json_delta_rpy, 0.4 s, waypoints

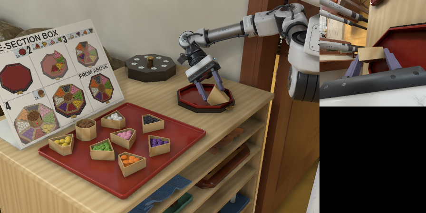R 602 -118 51, -76 34 -55, 65 36 -67, 57. Base. Camera -80 922 630, 59 -66 -46, -74 -67 1

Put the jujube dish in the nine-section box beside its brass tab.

{"arm": {"position": {"x": 0.9, "y": 0.2, "z": 20.0}, "rotation": {"roll": -7.8, "pitch": -5.3, "yaw": 1.3}, "grip": 0.46}, "base": {"forward": -0.2, "left": 0.1, "turn_left": 0.0}}
